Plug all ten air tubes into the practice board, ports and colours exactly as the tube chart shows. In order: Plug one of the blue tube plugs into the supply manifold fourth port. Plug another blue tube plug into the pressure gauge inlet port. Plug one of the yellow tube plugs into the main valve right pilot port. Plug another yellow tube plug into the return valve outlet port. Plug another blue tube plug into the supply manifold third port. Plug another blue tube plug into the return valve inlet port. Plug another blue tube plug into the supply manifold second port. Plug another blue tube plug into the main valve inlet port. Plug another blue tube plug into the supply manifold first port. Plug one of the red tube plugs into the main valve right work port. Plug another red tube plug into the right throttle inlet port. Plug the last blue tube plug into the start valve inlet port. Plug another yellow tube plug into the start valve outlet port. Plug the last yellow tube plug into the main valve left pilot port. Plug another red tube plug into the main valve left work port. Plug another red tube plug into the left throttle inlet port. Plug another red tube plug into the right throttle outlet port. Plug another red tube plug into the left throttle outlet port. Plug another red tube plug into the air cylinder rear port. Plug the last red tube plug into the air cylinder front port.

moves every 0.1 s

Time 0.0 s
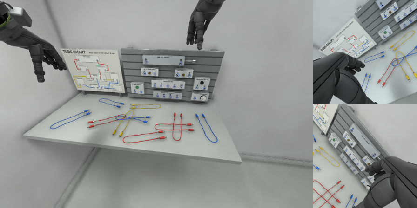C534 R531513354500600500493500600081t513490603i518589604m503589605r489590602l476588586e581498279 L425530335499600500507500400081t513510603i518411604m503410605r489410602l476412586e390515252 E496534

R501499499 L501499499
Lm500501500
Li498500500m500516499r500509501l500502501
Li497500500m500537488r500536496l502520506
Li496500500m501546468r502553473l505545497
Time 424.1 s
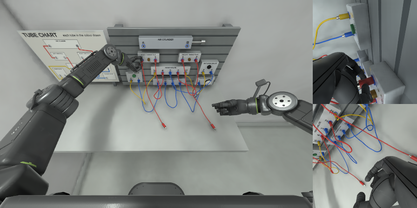C551 R562598327401511499508581558014t514521591i514558592m505537562r492534556l482533550e631561244 L483593402585501553501400501001t513470589i515451592m505462553r491464547l481465542e424570306 E500552

Lt505491496i503512492
L498498498t505493497i502510494
Lt504495498i502508495
Lt503496499i501506496
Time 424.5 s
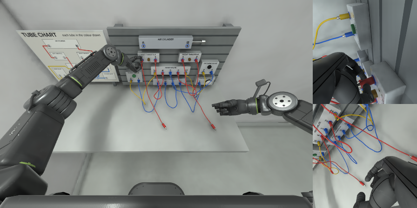C551 R561598326401511499508581558014t514521591i514558592m505537562r492534556l482533550e631561244 L483593401585501553501400501002t515471590i516451592m505462553r491464547l481465542e423570305 E500552

Lt502497499
Li501505497
Lt501499500i501503499
Lt500499500i501500500
Lt500501500i500499500
Lt500502500i500499500
Lt500503500i499498500
Lt500503500i500498500
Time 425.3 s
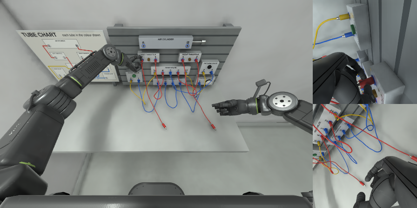C551 R562598326401511499508581558014t514521591i514558592m505537562r492534556l482533550e631560243 L483593401585501553501400501006t515474590i515449592m505462553r491464547l481465542e423570305 E500552

Lt499506501i499492500m500501504r500501503l500501503
Lt499505500i499494499m500500505l500501502
Lt499503500i499496500m500500505r500501506l501502505
Lm500500505r500501504l500501502
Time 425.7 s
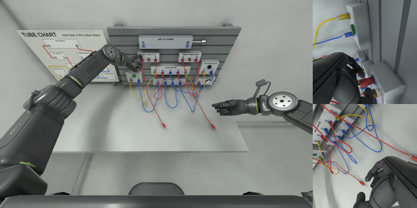C551 R562598326401511499508581558014t514521591i514558592m505537562r492534556l482533550e631560243 L483593401585501553501400501014t514479590i514442591m505463557r491465550l482466545e423570305 E500552

Lm500500504r500500503l501502503
Lm500500503r500500502l501501502
L495499494m500500502
L489499485r500500502l500500501e480500491
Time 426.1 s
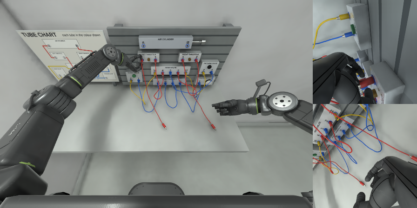C551 R561598326401511499508581558014t514521591i514558592m505537562r492534556l482533550e631560243 L483593400585501553501400501014t514479591i514442592m505463562r491466554l482468549e422570304 E500552

L482499475501500501500l500500501
L478500466502502502500
L478502458507507507500l500499501
L481504451515514515500
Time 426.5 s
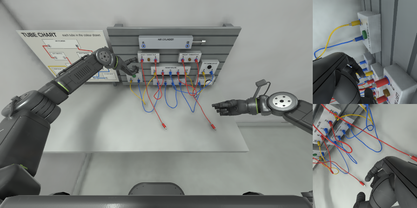C551 R562598326401511498508581558014t514521591i514558592m505537562r492534556l482533550e631560243 L477593391585502552503400498014t514479591i514442592m505463562r491466555l482468550e410571298 E500552

L486507448523521522500
L493510448527526527500
L501513451529530529500
L508517454529532529500e482496484
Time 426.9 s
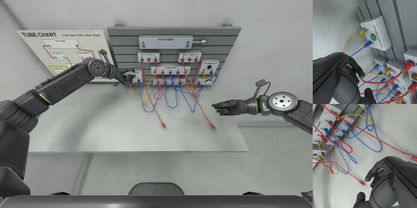C551 R562598326401511498508581558014t514521591i514558592m505537562r492534556l482533550e631561244 L474596375593515532526409469014t514479591i514442592m505463562r491466555l482467550e399571289 E500552

L514520457529533528500e488497489
L518523459528534527500
L522526461527535526500
L525529463527536526500
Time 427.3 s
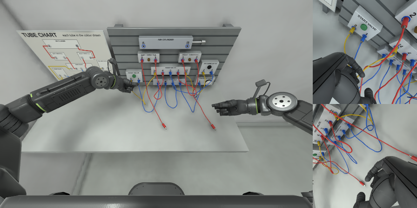C551 R562598326401511499508581558014t514521591i514558592m505537562r492534556l482533550e631561244 L480604361592539506532434432014t514479591i514442592m505463562r491466555l482467550e395570286 E500552

L529531464526537525500
L531533466526538524500
L533534468526539522500
L534536470525540521500e518507514
